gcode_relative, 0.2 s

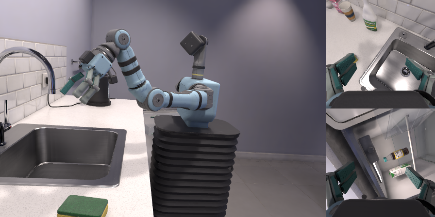R 199 -542 755, 99 -3 -13, -11 36 -93, 120. L 526 544 1148, 52 39 -76, 56 -83 -4, 120. Camera 343 1236 1278, -12 -97 -21, -99 11 9

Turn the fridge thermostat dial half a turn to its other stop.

T1 G91 G1 X-26.5 Y2.6 Z-11.0 A-0.6 B1.8 C0.6 S120.0
